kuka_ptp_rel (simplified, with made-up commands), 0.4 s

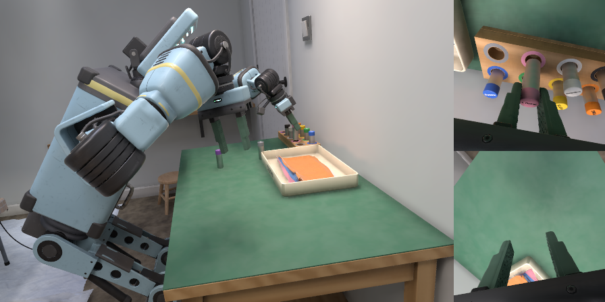R joints 143 79 -72 121 103 -115 -18, 398 -407 986, 14 -7 -99, -87 47 -16, 45. L joints 133 23 -90 81 -107 78 -124, 691 111 891, 48 -2 -88, 5 100 1, 22. Torso joints 267. Base. Camera 331 -1109 1178, 7 96 -27, 99 -10 -11

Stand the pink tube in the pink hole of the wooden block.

L: PTP_REL {A1 -0.23, A2 0.28, A3 0.08, A4 0.23, A5 0.04, A6 -0.39, A7 0.15}
L: GRIP(18.0)
